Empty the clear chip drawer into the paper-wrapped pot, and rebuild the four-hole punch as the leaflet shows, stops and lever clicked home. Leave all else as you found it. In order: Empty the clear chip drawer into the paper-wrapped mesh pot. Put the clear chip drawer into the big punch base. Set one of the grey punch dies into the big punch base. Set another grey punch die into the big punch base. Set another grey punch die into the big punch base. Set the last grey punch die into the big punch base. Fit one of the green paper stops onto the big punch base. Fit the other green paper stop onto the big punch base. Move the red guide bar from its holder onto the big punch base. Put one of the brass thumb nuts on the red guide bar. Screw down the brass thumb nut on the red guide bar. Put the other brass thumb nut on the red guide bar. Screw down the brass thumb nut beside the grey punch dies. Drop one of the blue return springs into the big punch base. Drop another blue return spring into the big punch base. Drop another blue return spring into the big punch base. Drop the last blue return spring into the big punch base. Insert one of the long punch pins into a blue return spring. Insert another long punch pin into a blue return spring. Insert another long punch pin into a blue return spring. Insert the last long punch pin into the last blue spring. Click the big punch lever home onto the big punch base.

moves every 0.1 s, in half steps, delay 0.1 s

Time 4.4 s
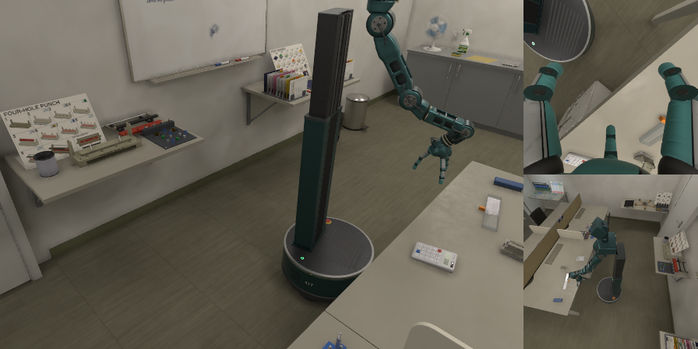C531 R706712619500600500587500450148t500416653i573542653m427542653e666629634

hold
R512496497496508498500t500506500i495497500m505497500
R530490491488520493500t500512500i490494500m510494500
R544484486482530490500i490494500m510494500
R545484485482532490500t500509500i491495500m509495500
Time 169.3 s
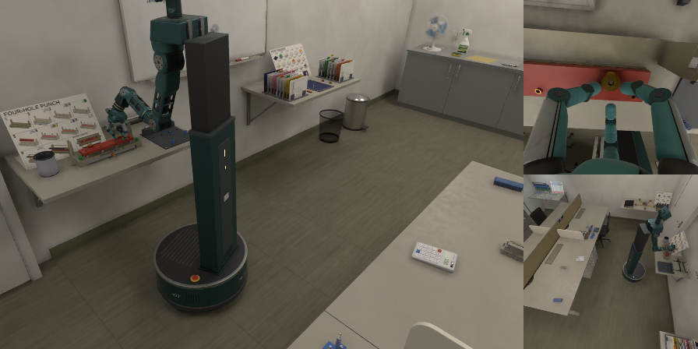C531 R314715704500600500594500535035t500474652i522513652m478513652e380678670

hold
hold
R509498518
R515498538
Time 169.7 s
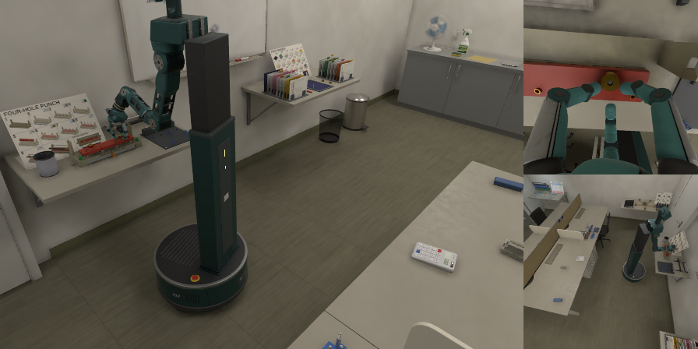C531 R316715705500600500594500535037t500472653i522513652m478513652e380678670

R501500549
R479500556t500505499
R461502546t500512497
R455502522t500513497
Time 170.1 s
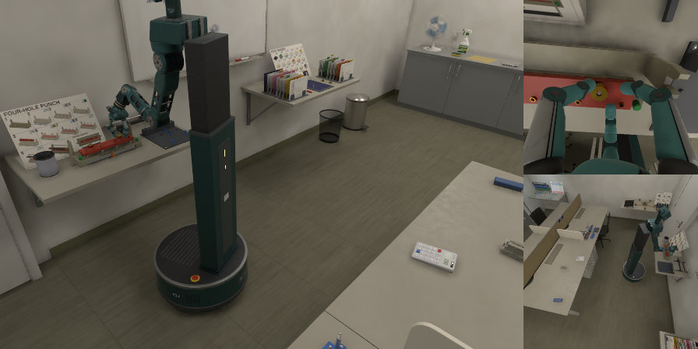C531 R310715713500600500594500535036t500473653i522513652m478513652e375675676

R452500488t500505498
R460498459t500499500
R470500438m505497499
R486502440m512493498
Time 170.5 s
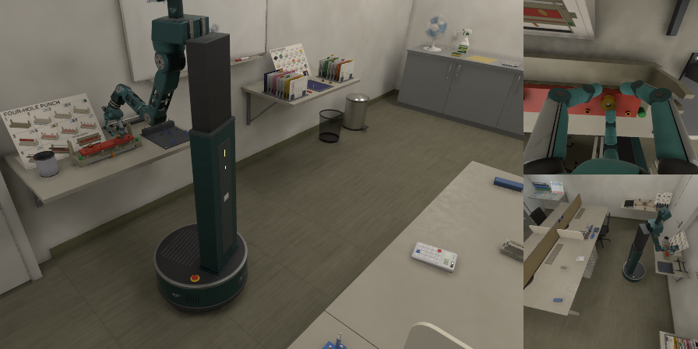C531 R305714708500600500594500535040t500475652i522513652m471517654e372674675

R518504453m510494497
R543500470m503498499
R562502489m499500500
R569504504i491495498
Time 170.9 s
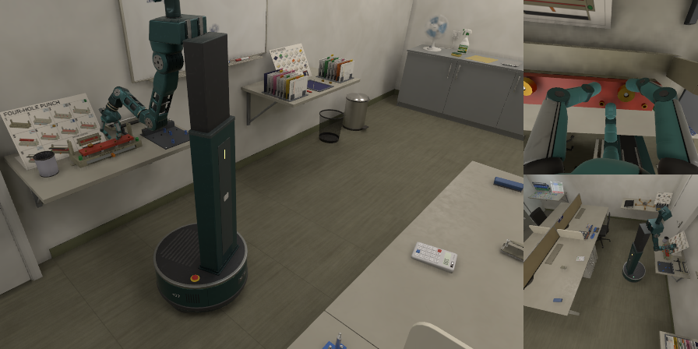C531 R310715702499600501593500536042t500474652i533519655m479512652e378678670

R549500525i487492497
R522500545i493496498
R494502554i499499499
R472502560i501501500
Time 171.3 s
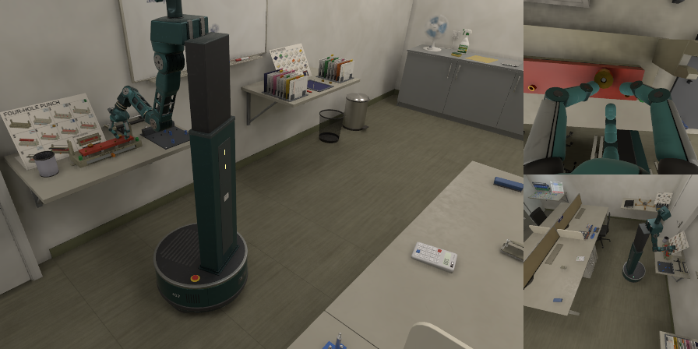C531 R315715708499600499593501537041t500464654i521512652m477513652e379677672

R457502556t500508499i502501501
R453502527t500512498
R453498490
R458498460t500500499
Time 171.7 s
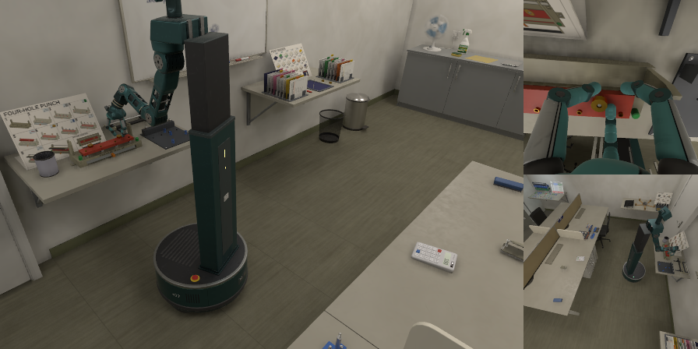C531 R308715714501600500594499535038t500476653i523513653m473515654e372673677

R468498439t500498500
R485500439m512493497
R516504452m511494497
R542502469m503498499
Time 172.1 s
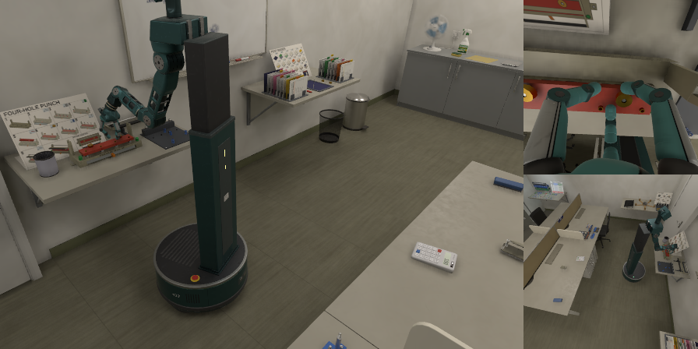C531 R305715702499600501594501535038t500474652i528516654m479512652e374676671

R560502490
R569504504i491495497m498501500
R550500523i487492496
R524500544
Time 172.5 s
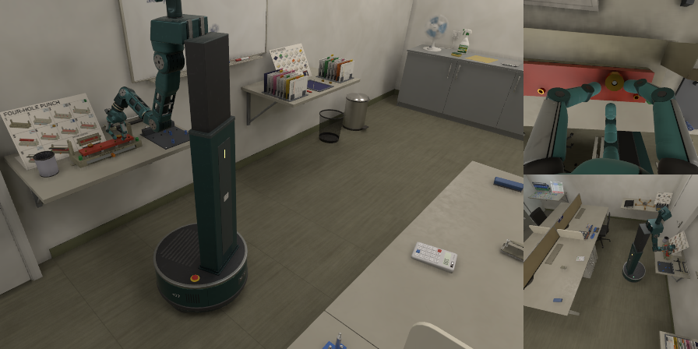C531 R317715705499600500594501535036t500473653i522513652m478513652e380678670

R495502555i499499500m499500501
R474502559i501501501
R460502549t500509498i502501501
R462502519t500513497
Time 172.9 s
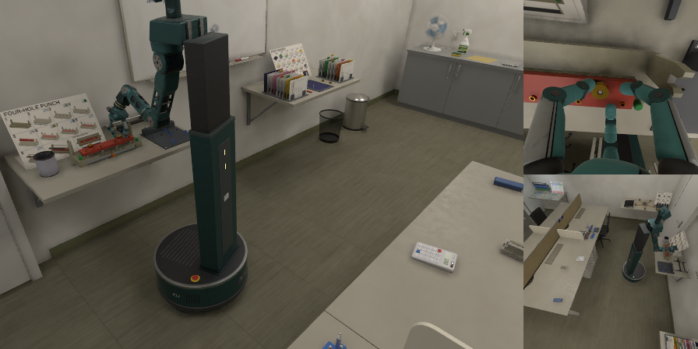C531 R312715712500600500593500536038t500470653i522513652m477513653e376675676

R481500481500486500500t500506498
R499500458502466499500t500501500
R507502462502434499500t500498500
R502502485500414500500
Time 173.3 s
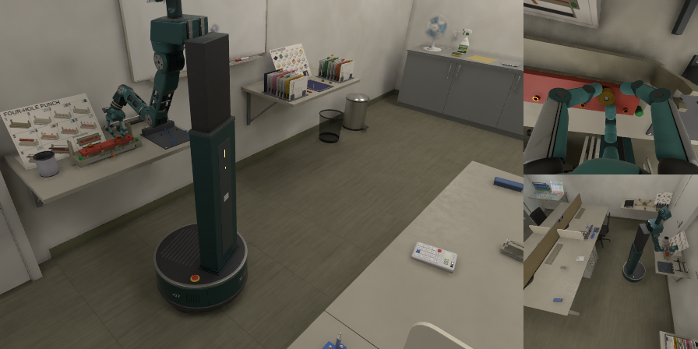C531 R311715707500600501578499563035t500475652i522513652m477513653e373674676

R499500503498434501500t500498500
R500498504498466501500
hold
R501498497
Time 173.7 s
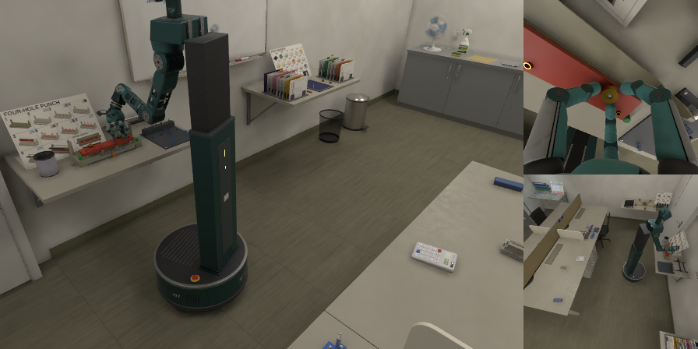C531 R310715707500600500561500579036t500474652i522513652m477513653e370672679

hold
Rt500504500i496498500m505497499
hold
Rt500504500i496498500m505497499
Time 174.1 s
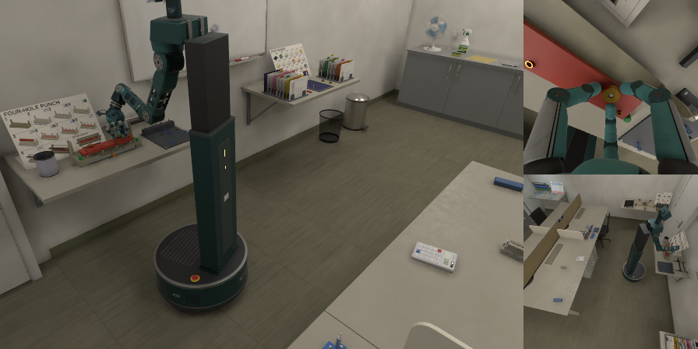C531 R310715707500600500561500579030t500476652i520512652m480512653e370672679

R500500500t500504500i496497500m504497500
Rt500504500i496498500m504498500
Rt500504500i496497500m504498500
Rt500503499i494497498m505497498
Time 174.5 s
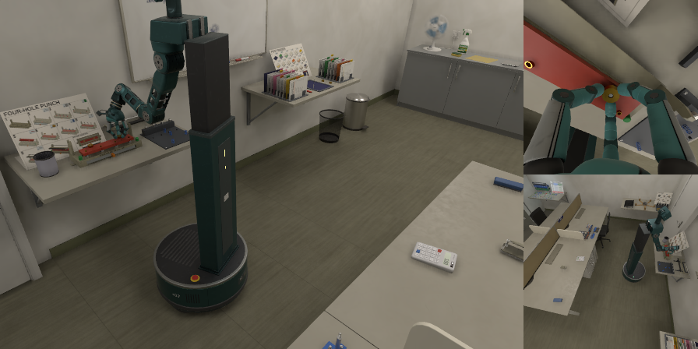C531 R310715707500600500561500579023t500480653i517510653m483510653e370672679

Rt500512494i482490490m517490490
Rt500521488i472484480m528484481
Rt500524486i469482477m530482477
Ri470483478m529483479
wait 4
R498498501
hold
hold
R497498499500534500500
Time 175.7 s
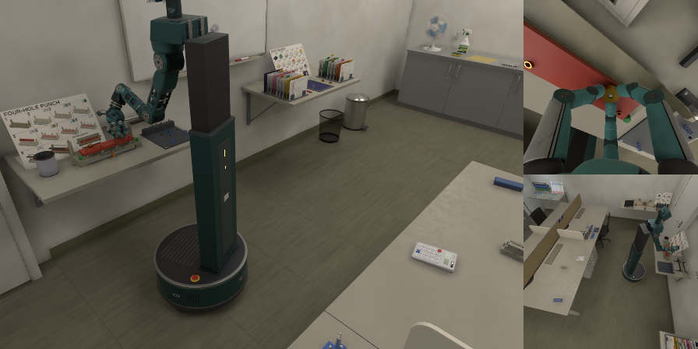C531 R310716707500600500561500579020t500481651i516509652m484509652e370672679

R497498499500570500500
R498498501500588500500
R498498501501590502500
R498498501501590502500
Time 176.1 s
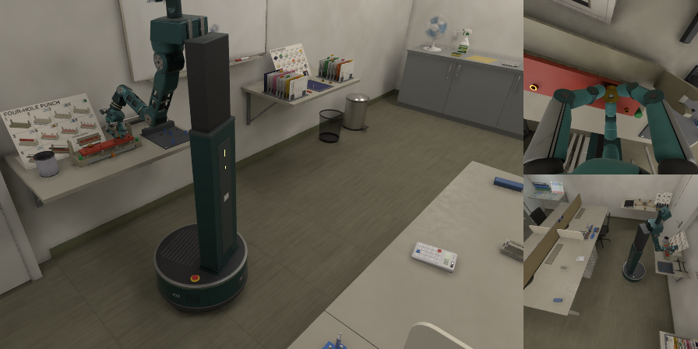C531 R310716707501600500590500544020t500482651i516509652m484509652e375676673

R498498501501584502500
R499498503500554500500
Rt500521489
R502498503500506500500
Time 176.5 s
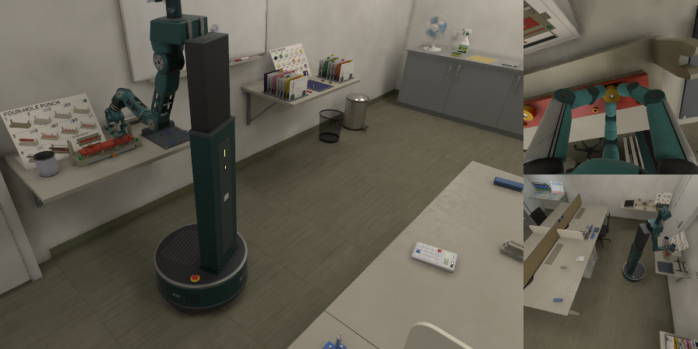C531 R310716707500600500600500499020t500483651i517510652m485509651e378678669

hold
R501500502500500500500
hold
hold
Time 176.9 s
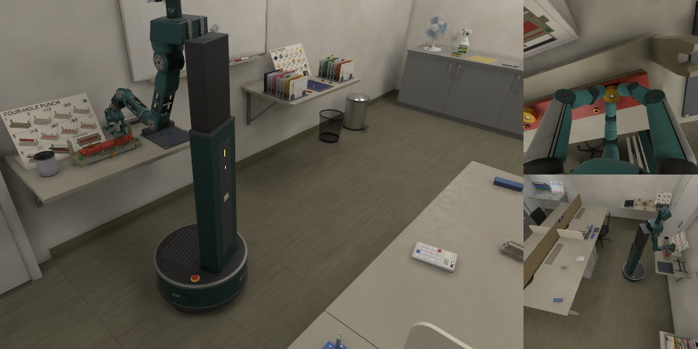C531 R310716707500600500600500499020t500483651i517510652m485509651e378678669

R501500502
Rt500517491i472484482m525487484
Rt500507497i487493494m511494495
Rt500499500i500500501m500500501
Rt500499500i501500500m499500500
Rt500499499i501501499m499500499
Rt500498499i502501499m499500498
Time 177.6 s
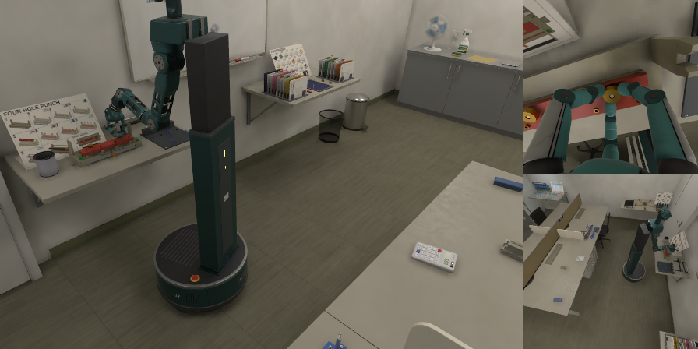C531 R310715707500600500600500499024t500481652i519511653m482510653e378678669

Rt500496499i504502499m497502499
Rt500494501i504502500m495503500
hold
hold
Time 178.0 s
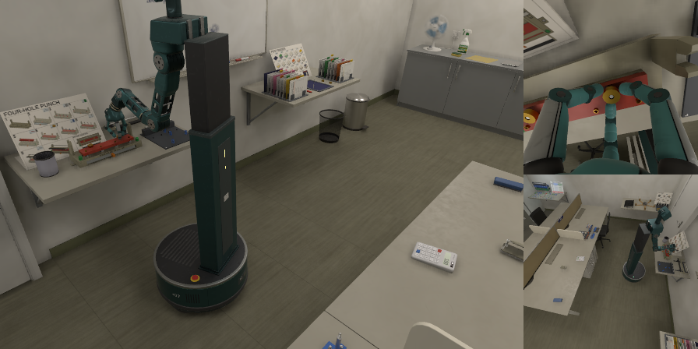C531 R310716707500600500600500498033t500476651i522513652m479512652e378678669

R500498500t500499501
R503484501500502500500
R509464504
R535462511500504500500
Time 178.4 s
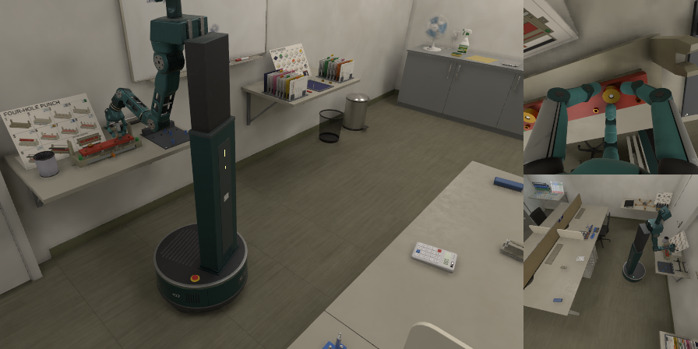C531 R310714707500600500600500498036t500474652i523513652m477513652e378678670

R565474520500506500500
R587494525500506500500
R595504530500506500500
R596512538499506498500
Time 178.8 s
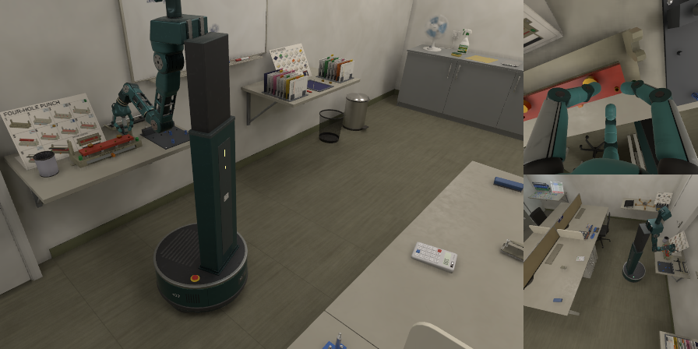C531 R324709711499600501600501494036t500474652i523513652m477513652e386680668

R592514548499508498500t500502500i499499500
R587514558499508498500t500505500i496498500m503498500
R581514567500508500500t500505500
R578514574500506500500t500505500i496498500
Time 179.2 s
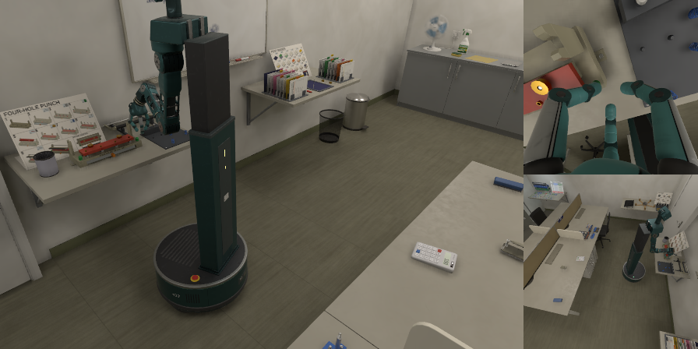C531 R344712724499600500599501488030t500478652i520512652m479512652e392681669

R576514577502506499500t500504500i496498500m503498500
R574514579502508499500i496498500m503498500
R573514577501508497500m503498500
R569514575501506497500m504498500
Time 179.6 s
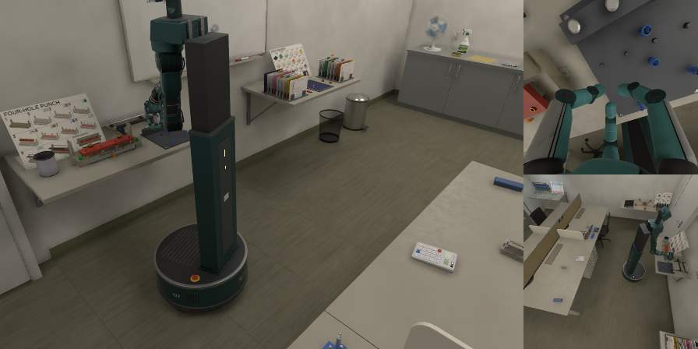C531 R358715737499600500599501484023t500482652i517510652m482511652e395679677

R566516570500506500500t500504498i496498498m503498498
R546522549t500501500i499500500m500500501
R525528524502502499500m501500500
R507522507t500498501m500500501
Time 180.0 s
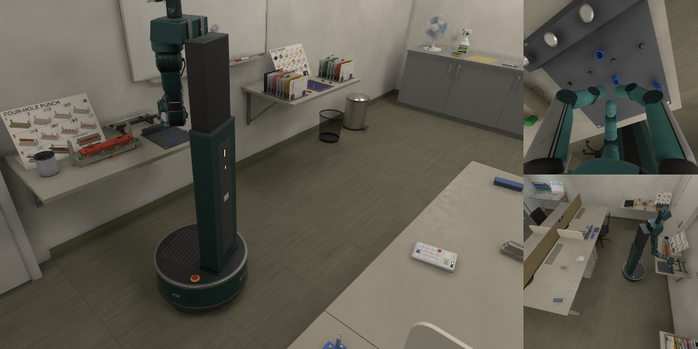C531 R370720750499600500598501480018t500483652i515508652m484509652e398677683

R501510502
hold
R500500500
hold
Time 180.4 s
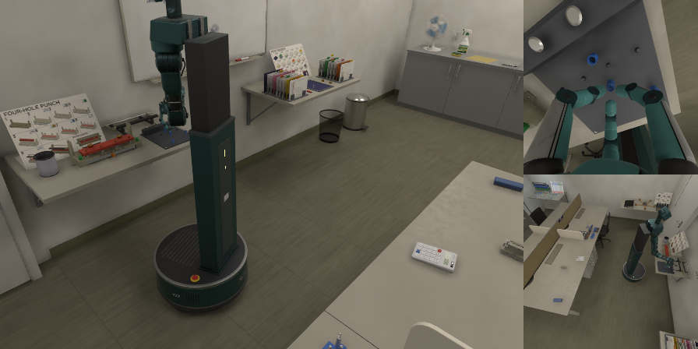C531 R370721750500600500598500480019t500482653i515509652m484509652e398677683

hold
hold
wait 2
R500502500
hold
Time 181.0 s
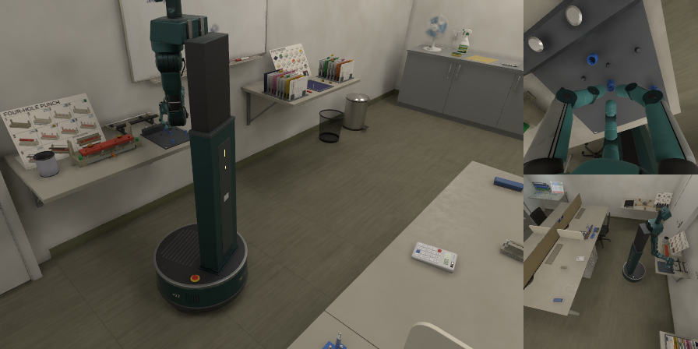C531 R370721750500600500598500480019t500482653i515509652m484509652e398677683

hold
hold
R500512500
R500526500
R500532500
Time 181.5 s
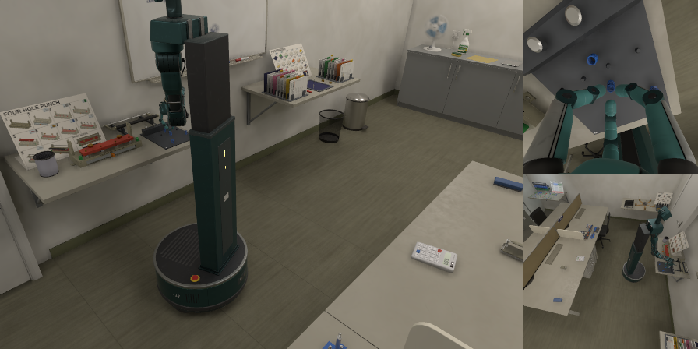C531 R370723750500600500598500480019t500482653i515509652m484509652e398677682

R500530500
R500518500
hold
hold
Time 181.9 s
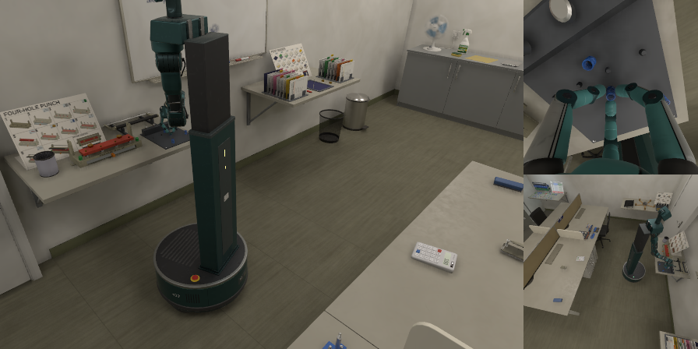C531 R370728750500600500598500480019t500482653i515509652m484509652e398678682

Rt500503500i498499500m502499500
Rt500505500i496498500m504498500
Rt500505500
Rt500505500i496498500m504498500
Rt500501499i498499499m502499499
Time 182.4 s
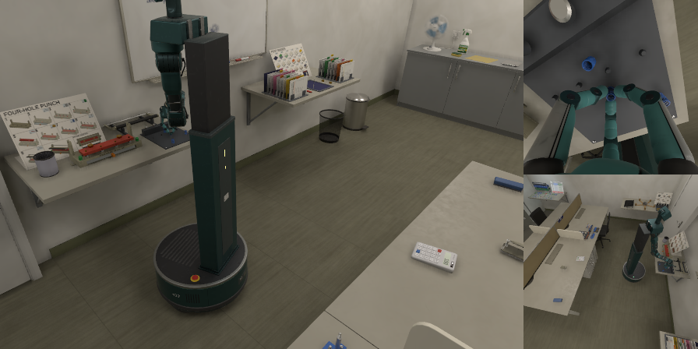C531 R370728750500600500598500480012t500487653i513507653m487508653e398678682

Rt500504498i494497497m506497497
Rt500507496i490494494m510494494
Rt500509496i489494494m511494494
R499498498
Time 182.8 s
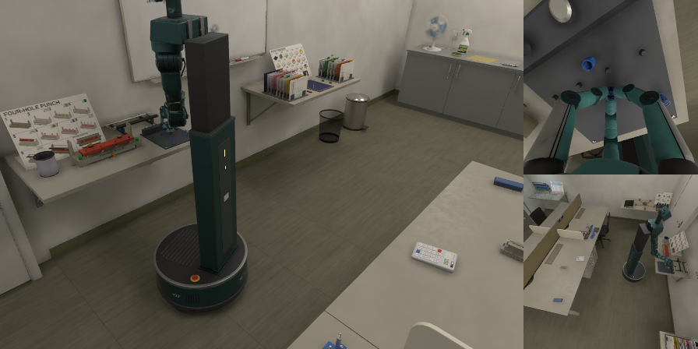C531 R370728750500600500598500480010t500487652i511507652m488507652e398678682

R498482497t500508496
R492462488
R477450467500496500500
R461454442500492500500
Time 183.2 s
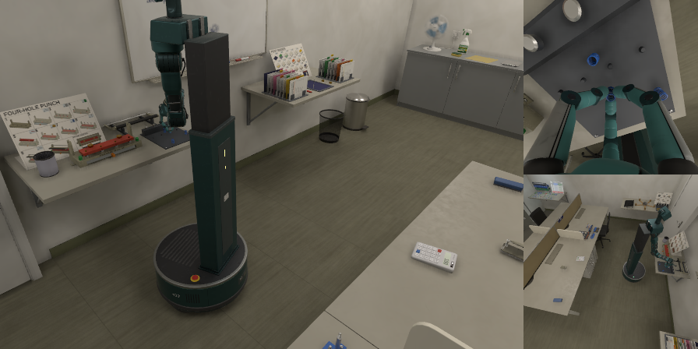C531 R368722747500600500598500481010t500487652i511507652m488507652e398678681

R447464425500488500500
R441478415498488501500
R438486411498488501500
R436488411498488501500
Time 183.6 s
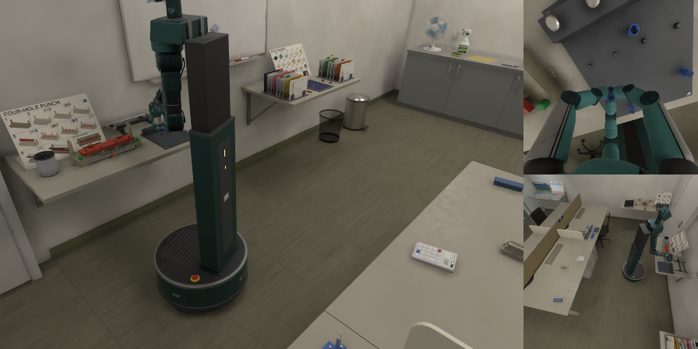C531 R356716731500600500599500489010t500487652i511507652m488507652e396681671

R434488412500488500500
R431490414500488500500
R428490418498488501500
R423490421498488501500
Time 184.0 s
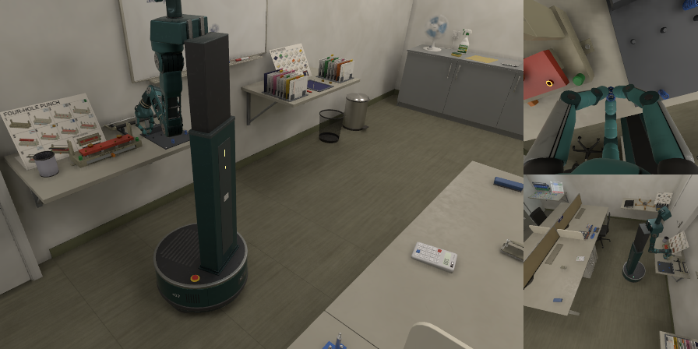C531 R341714711500600501600500499010t500487652i511507652m488507652e395683663

R418488424498486501500
R415488426498486501500
R414488432498488501500
R412490433500488500500
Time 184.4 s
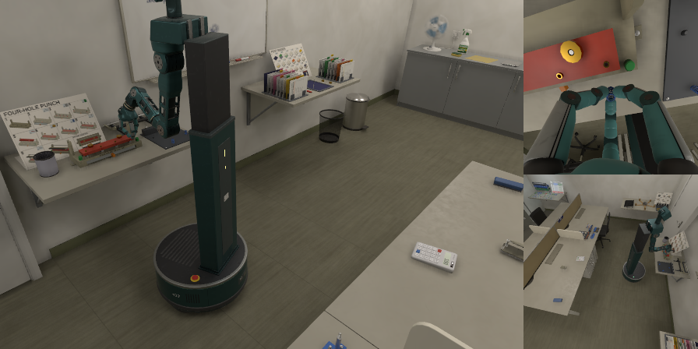C531 R323711696500600500600500508010t500487652i511507652m488507652e389682662

R410490434500488500500
R409488435498488501500
R410488437498488501500
R410488437499486503500
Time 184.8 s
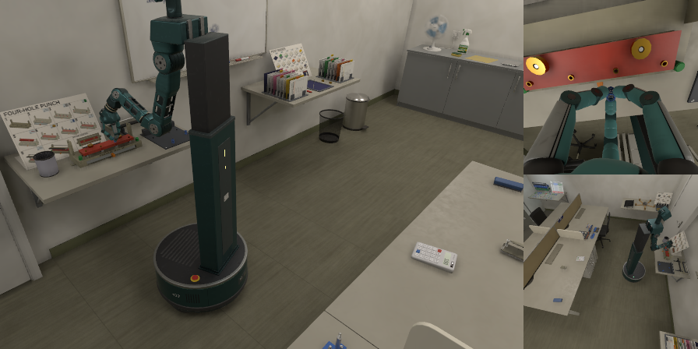C531 R305709683501600500599499517010t500487652i511507652m488507652e378679662

R411490436499486503500
R411488436498488501500
R412490437500488500500
R421494444501490502500
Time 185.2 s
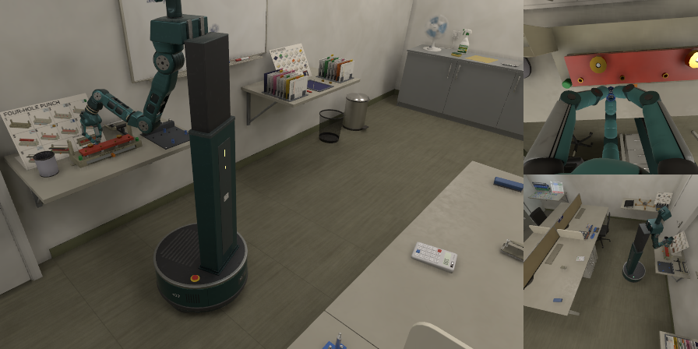C531 R289707671501600500597499525010t500487652i511507652m488507652e365674660

R446508461499492503500
R474520481
R492518495
R499508498
